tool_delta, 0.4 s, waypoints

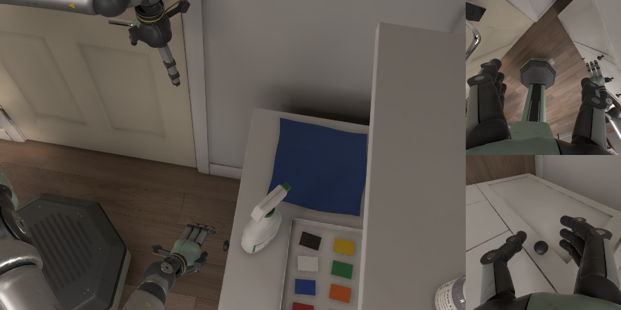R -44 1367 363, 42 72 55, 4 -62 78, 56, tips 0 -38 145, 23 36 146, 0 36 146, -23 36 146. L -150 977 703, 0 100 0, 58 0 -82, 126, tips 0 76 145, 23 -74 147, 0 -74 147, -23 -74 147. Camera 2060, 2 91 42, 100 -3 0

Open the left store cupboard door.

R506484510478462524501t500500500i500500500m500500500r500500500 L500500500500500500500
